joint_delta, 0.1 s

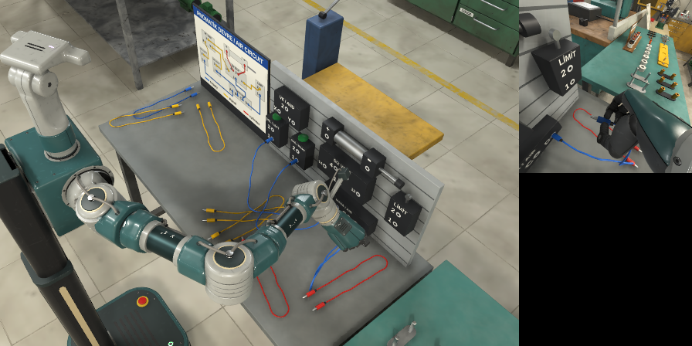R joints 106 71 -117 93 54 -68 123, 591 -475 178, 39 13 -91, 14 -99 -8, 1, tips 18 35 106, 19 56 107, 6 45 63, -10 43 55, -22 42 51. Torso joints 680. Base. Camera -75 -921 1277, 41 53 -74, 79 -61 0

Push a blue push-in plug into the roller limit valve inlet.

R493462501403531502490499t502512494i502489494m500500500r500500500l500500500 T499
